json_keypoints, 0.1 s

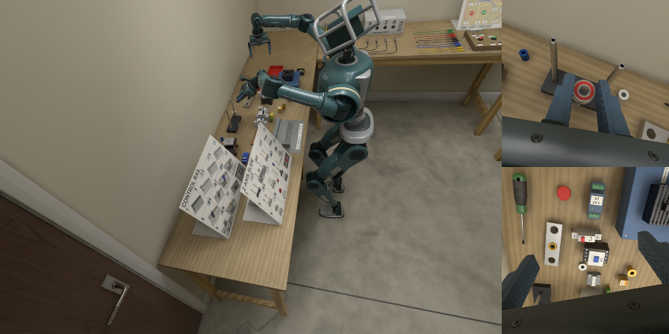R 537 -363 1113, 2 -3 -100, -95 -30 0, 110. L 613 -6 1023, 77 13 -62, 16 -99 0, 24. Base. Camera 117 1189 1912, 26 -59 -76, -96 -22 -16
{"right": {"points": [535.0, -359.0, 1232.6, 598.9, -343.4, 1113.0, 475.0, -382.8, 1112.4]}, "left": {"points": [520.0, -21.1, 1097.9, 616.0, -27.7, 1023.0, 609.1, 15.8, 1023.2]}, "base": [0.0, 0.0, 0.000]}

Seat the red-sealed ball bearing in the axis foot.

{"right": {"points": [535.0, -358.8, 1232.3, 598.9, -343.3, 1112.7, 475.0, -382.6, 1112.1]}, "left": {"points": [530.1, -18.8, 1063.3, 624.8, -14.2, 989.0, 621.6, 6.1, 989.0]}, "base": [0.0, 0.1, 0.000]}
